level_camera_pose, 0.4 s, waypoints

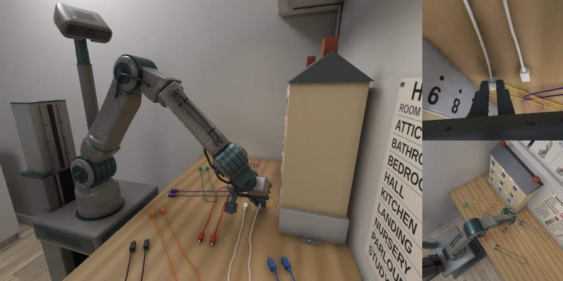R 143 357 570, 45 79 42, -82 18 54, 11. Base. Camera 1268, 0 26 96, 100 2 0
R536589393545579542418518554011 B500500500

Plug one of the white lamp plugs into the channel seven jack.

R527578394549583528433515572000
